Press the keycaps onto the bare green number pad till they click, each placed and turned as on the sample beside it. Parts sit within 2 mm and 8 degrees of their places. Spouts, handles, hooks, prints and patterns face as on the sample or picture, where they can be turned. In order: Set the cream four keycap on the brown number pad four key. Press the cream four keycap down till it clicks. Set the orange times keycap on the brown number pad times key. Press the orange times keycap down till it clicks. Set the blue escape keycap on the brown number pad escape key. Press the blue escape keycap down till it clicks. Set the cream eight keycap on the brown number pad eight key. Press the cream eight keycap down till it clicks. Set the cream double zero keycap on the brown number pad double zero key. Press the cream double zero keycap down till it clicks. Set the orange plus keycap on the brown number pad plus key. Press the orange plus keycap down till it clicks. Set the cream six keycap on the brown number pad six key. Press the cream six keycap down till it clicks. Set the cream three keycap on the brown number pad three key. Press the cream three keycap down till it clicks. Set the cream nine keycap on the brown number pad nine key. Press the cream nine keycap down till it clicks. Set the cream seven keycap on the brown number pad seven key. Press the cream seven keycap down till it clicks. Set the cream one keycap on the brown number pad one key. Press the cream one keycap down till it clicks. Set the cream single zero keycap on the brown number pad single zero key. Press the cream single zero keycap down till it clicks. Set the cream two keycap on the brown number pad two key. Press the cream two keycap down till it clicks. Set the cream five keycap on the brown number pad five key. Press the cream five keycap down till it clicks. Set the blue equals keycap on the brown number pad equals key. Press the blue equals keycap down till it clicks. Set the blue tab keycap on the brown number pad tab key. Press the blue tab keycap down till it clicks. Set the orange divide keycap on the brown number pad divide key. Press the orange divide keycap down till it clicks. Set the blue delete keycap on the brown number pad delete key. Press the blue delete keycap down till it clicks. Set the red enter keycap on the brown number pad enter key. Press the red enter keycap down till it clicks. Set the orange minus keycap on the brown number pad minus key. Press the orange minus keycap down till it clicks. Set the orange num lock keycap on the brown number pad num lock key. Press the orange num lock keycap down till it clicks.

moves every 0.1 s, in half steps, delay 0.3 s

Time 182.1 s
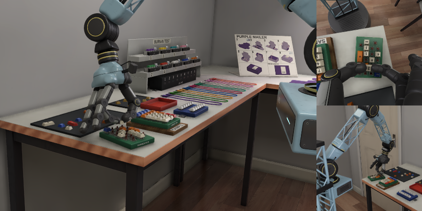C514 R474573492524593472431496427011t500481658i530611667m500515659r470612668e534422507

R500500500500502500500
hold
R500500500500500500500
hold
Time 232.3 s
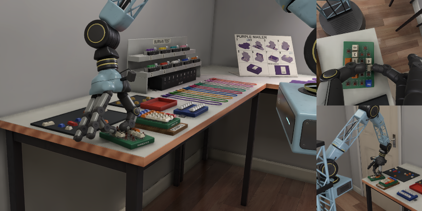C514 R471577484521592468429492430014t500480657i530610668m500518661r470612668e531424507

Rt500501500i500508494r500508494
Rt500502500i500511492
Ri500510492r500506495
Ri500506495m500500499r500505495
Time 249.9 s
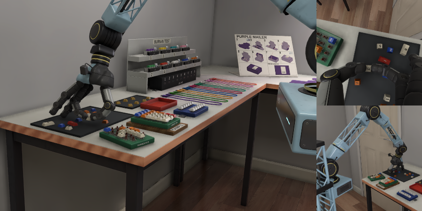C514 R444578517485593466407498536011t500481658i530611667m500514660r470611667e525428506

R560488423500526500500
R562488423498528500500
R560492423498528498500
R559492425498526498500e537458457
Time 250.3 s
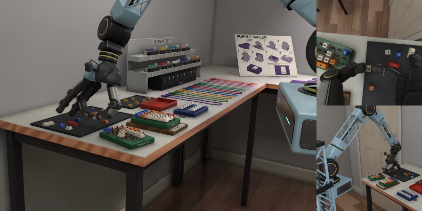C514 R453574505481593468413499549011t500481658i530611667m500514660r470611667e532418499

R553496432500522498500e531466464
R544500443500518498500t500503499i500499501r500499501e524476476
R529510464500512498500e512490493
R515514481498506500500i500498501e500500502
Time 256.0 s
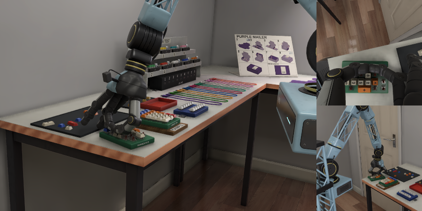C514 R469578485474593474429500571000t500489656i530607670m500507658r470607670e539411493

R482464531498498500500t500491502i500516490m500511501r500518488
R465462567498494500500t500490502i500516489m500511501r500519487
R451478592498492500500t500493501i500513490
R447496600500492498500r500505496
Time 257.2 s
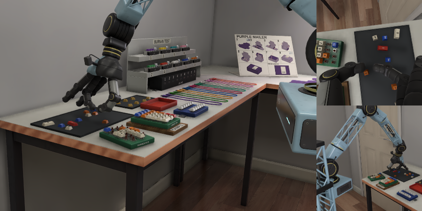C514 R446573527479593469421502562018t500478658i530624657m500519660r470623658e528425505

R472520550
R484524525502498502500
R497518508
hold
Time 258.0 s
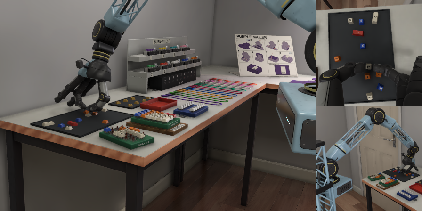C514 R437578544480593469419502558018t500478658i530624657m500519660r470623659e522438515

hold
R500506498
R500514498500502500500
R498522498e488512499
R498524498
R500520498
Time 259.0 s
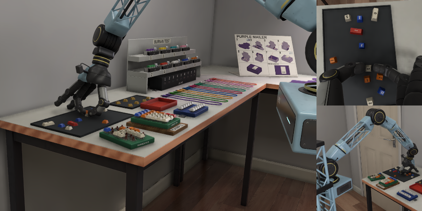C514 R437582544478593470419500559018t500478658i530624657m500519660r470624657e520439515

hold
Rt500503500m500496500r500499500
Rt500505500m500495500
Rm500495500
Rt500504500m500495500r500501499
Rt500499500m500499500
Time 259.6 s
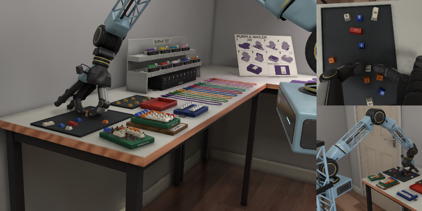C514 R437582544478593471419499559017t500479658i530624657m500519660r470625657e520439515

Rt500500499i500498501m500497498r500499501
Ri500496503r500497503
R502508500t500502499i500495504m500496498r500495504
R502512500i500493506m500497499r500495505
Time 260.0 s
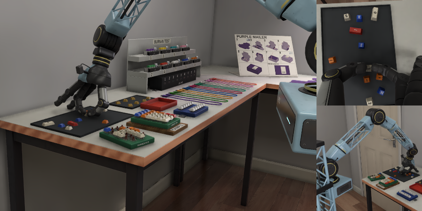C514 R437582544477593471419499559010t500482658i530624658m500515661r470624658e520439515

R502518500i500493505r500494505
R502524498i500494504
R502530498
R502534500i500498501r500493506
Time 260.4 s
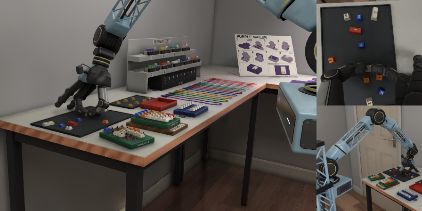C514 R437582544477593471419498559010t500481658i530617663m500515660r470624658e520439515

hold
R502530500
R502526500
R502524500
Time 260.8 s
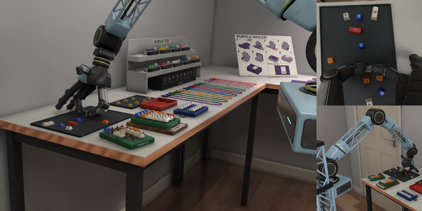C514 R437583544477593472419498559011t500481656i530612666m500516659r470624657e520439515

R502520500
R502516500
R502514500
R502510500
R502508500
R502506500
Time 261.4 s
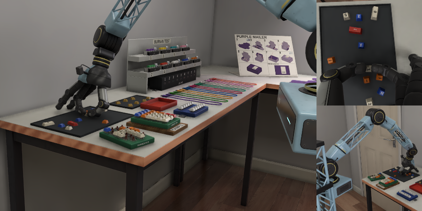C514 R437583544477593472419498559011t500481657i530611667m500515659r470624658e520439514

R502502498
R502498498
R502496500m500496498
R502490500
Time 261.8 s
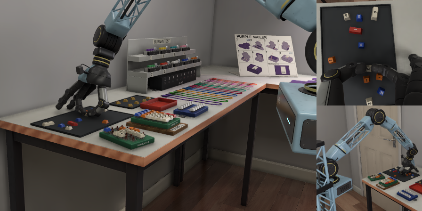C514 R437582544477593471419498559010t500481658i530611667m500515660r470624658e521439515

R502486498
R502482498r500495504
R500486500
R500490500r500497502
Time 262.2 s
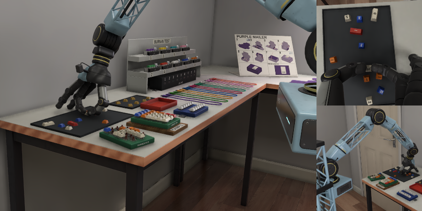C514 R437581544478593470419500559010t500481658i530611667m500515660r470621660e521439515

R500496500
Rr500497502
Rr500497502
hold
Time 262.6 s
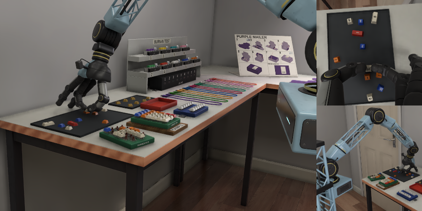C514 R437578544479593469419501559010t500481658i530611667m500515660r470616664e521438514

R504494494
R513484481500502500500i500499501r500498501
R525478458500504500500
R541482431500504500500
R550490416500504500500
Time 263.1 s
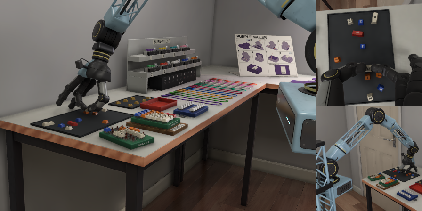C514 R437578544479593469419502559010t500481658i530611667m500515660r470612667e522437514

R553494410500506500500
R553494410500506500500
R553494410500506500500
R554494412500504500500
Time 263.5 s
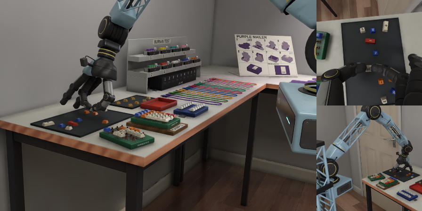C514 R445574531478593470421501561010t500481658i530611668m500515660r470610668e527427508

R554494412500504500500
R554496412500506498500
R553494410500506498500
R553494410500504500500
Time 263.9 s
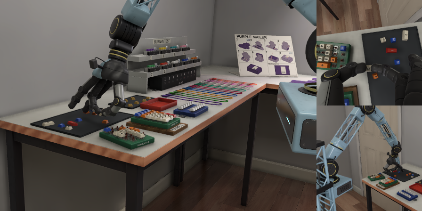C514 R457573511476593471424500565010t500481658i530611668m500515660r470610668e536415499

R553494410500504500500
R552498418498506500500e526474470
R545502428e520482476
R532508447500502500500e511492491
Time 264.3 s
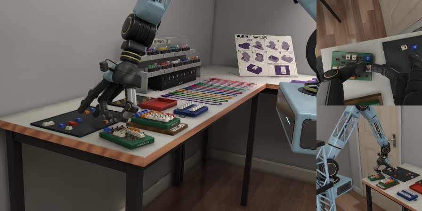C514 R468572492474593473427499568010t500481658i530610668m500515660r470610668e543408492

R520514468
R509514485
hold
hold
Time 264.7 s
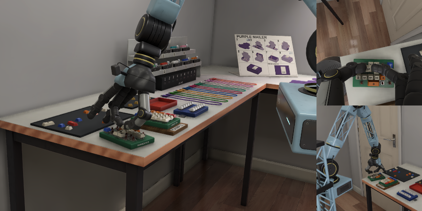C514 R476573480473593474429499570010t500481658i530610668m500515660r470610668e546406489

hold
hold
hold
hold
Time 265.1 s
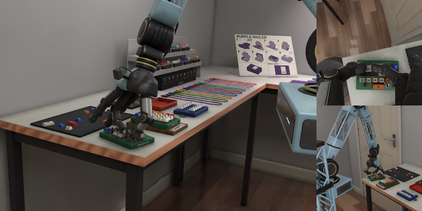C514 R477574478473593474429499570010t500481658i530610668m500515660r470610668e545406490

hold
R498506498498502500500
R496512496
R496514498
R498510500
hold
R500504500
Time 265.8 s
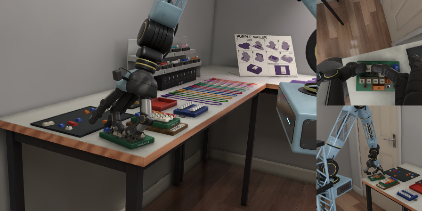C514 R476576478473593473429500571010t500481658i530610668m500515660r470610668e544408492

hold
hold
hold
hold
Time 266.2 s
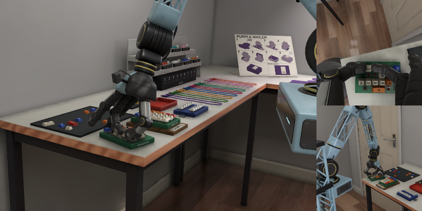C514 R476577478473593473429500571010t500481658i530610668m500515660r470610668e543408493

hold
Rt500503498m500497499
R498502498
hold
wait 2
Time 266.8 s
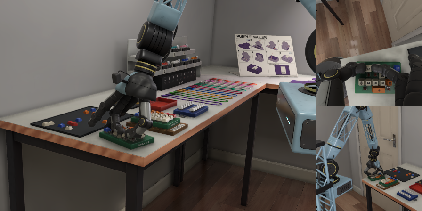C514 R476577478473593473429500571010t500481658i530610668m500515660r470610668e543408493

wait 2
R500496500
R500492500
R500490500r500499501
R502488502
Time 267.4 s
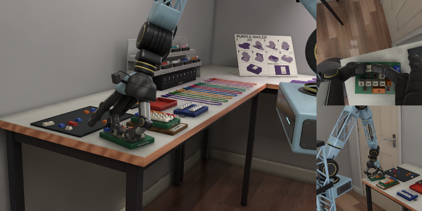C514 R476577478473593473429500571010t500481658i530610668m500515660r470610668e543408492

R502490504
R504492504
hold
R502500502
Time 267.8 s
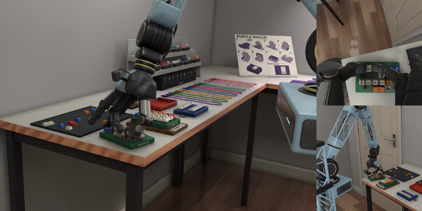C514 R476575478473593473429500571010t500482658i530610668m500515661r470610668e545407491

hold
hold
hold
hold
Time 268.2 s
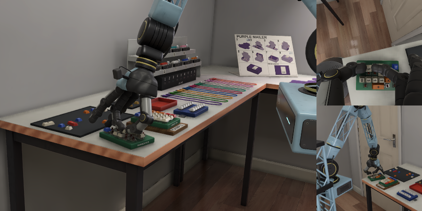C514 R477574478473593473429500571010t500482658i530610668m500515661r470610668e545406491

hold
R498506498504504502500
R498510496506506504500
R500512496504504504500
R502510500
hold
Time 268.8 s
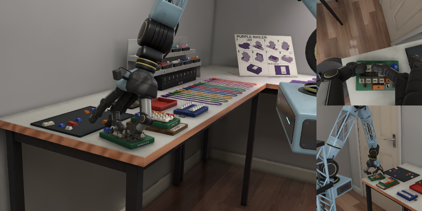C514 R476575478472593475430498572010t500482658i530610668m500515661r470610669e545407491

R500504500
hold
hold
hold
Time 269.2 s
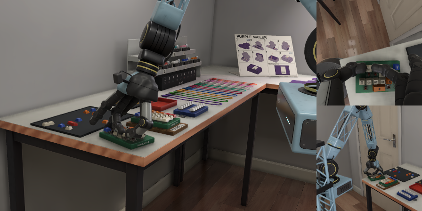C514 R476577478471593476431497572010t500482658i530610668m500515661r470610669e545408494

hold
hold
R498502498
R498502496
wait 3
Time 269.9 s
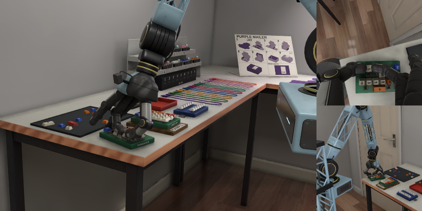C514 R476577478471593476431497572010t500482658i530610668m500515661r470610669e545408494

hold
hold
R500496500
R500492500
R500488500
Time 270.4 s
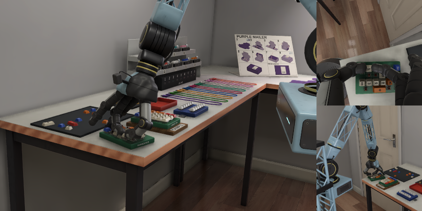C514 R476577478471593476431497572010t500482657i530610668m500515661r470610669e545408494

R500488502
R502490504
R504494506
hold
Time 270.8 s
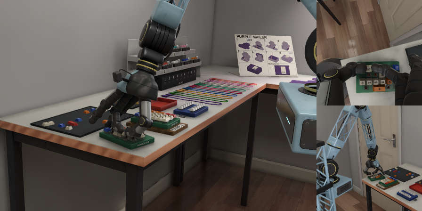C514 R476575477471593476431497572010t500482657i530610668m500515661r470610669e546407492

hold
hold
hold
hold
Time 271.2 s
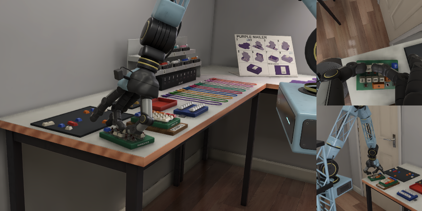C514 R477574478471593476431497572010t500482657i530610668m500515661r470610669e547406492

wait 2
R500506498
R498510498502500502500
R498512498
R500510500
hold
R500504500
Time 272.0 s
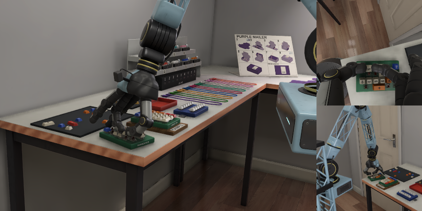C514 R476576478470593477431496572010t500482657i530610668m500515661r470610669e546407494

R500502500
hold
hold
hold
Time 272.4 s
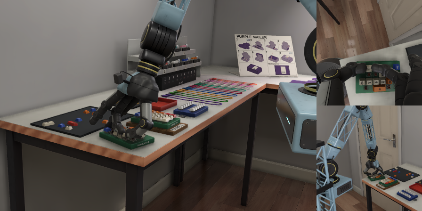C514 R476577478470593477431495572010t500482657i530610668m500515661r470610669e546408495

hold
R498500500
hold
R498502500
R498502500
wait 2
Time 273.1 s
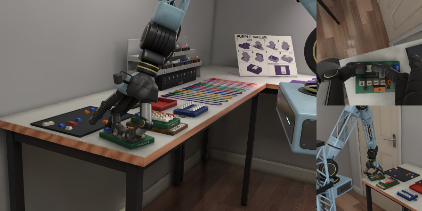C514 R476577478470593477431496572010t500482657i530610668m500515661r470610669e545408495

hold
R500496500
R500492500
R500488500
R500488502
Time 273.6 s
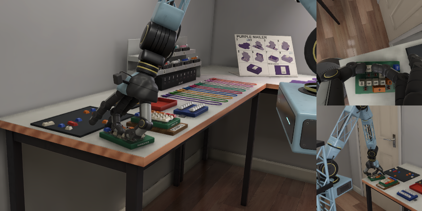C514 R476577478470593477431496572010t500481657i530610668m500515661r470610669e545408495

R502490504
R504494504
hold
hold
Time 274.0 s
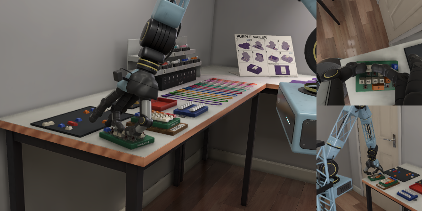C514 R476575478470593477431495572010t500482657i530610668m500515661r470610669e546407493

hold
Rt500502500m500495498r500501499
hold
hold
hold
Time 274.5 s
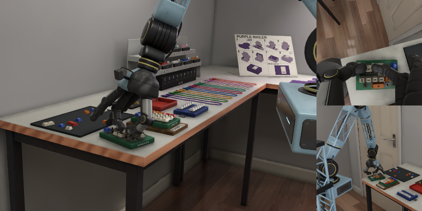C514 R477574478470593477431496572010t500482657i530610668m500515661r470610669e547406492

R500504498
R500510496
R500512496
R500510498
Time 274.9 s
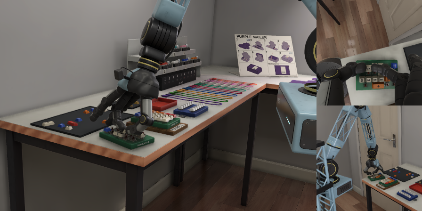C514 R477574478470593477431496572010t500481659i530610668m500514661r470610668e547406493

R500506500
hold
R500502500
hold
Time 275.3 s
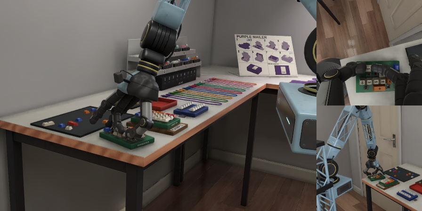C514 R477577478470593477431496572010t500481659i530610668m500514661r470610668e546408495

hold
hold
hold
R500496500
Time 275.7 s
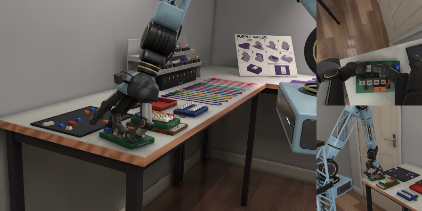C514 R477577478470593477431495572010t500481659i530610668m500514661r470610668e546408495

R500492500
R500488502t500503498m500497499
R500488502
R502490504
R504494504
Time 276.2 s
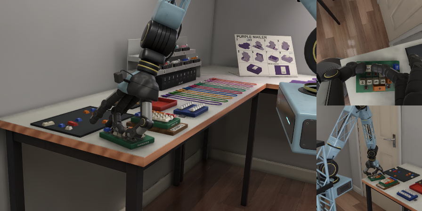C514 R477576478470593477431496572010t500481659i530610668m500514661r470610668e546407494

hold
hold
hold
hold
